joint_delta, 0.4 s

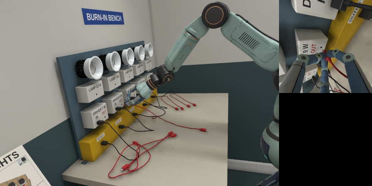R joints 5 29 101 128 24 61, 681 13 961, 80 24 -55, -59 24 -77, 5, tips 0 -7 144, 12 4 145, -11 3 146. Torso joints 229. Base. Camera 180 926 1298, 41 -87 -27, -91 -39 -13

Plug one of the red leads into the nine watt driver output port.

R498515473480491523512t500504498i467491474m536492472 B500500500
